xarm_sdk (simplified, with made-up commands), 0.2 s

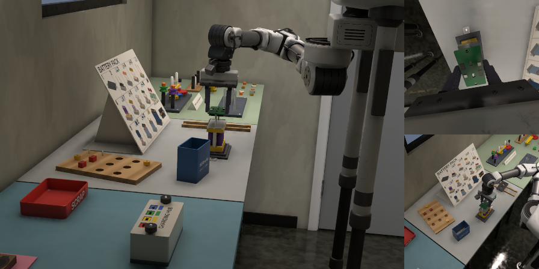R 552 -33 142, 0 1 -100, 100 0 0, 50. Base. Camera 381 1662 548, 12 -95 -28, -99 -14 4
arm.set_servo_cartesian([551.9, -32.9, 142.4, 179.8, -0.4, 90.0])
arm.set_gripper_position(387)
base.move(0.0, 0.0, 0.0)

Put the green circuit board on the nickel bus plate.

arm.set_servo_cartesian([551.3, -33.1, 130.4, 179.8, -0.5, 90.1])
arm.set_gripper_position(319)
base.move(-0.2, 0.1, 0.0)
